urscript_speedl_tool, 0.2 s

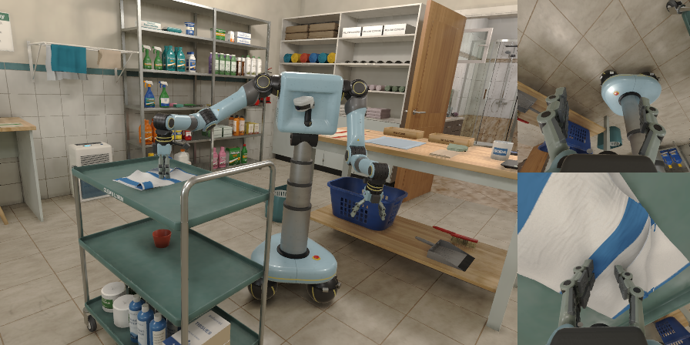R -380 414 1368, -1 100 5, -16 -5 99, 37. L 507 547 1342, 0 97 23, -100 0 0, 104. Camera 1233, 2 27 96, 100 -6 0

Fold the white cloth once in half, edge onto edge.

speedl(in_tool([0.000, 0.033, 0.002, 0.00, 0.04, 0.02]), a=5) # right
rq_move(111) # right
speedl(in_tool([0.000, 0.000, 0.000, 0.00, 0.00, 0.00]), a=5) # left
rq_move(0) # left
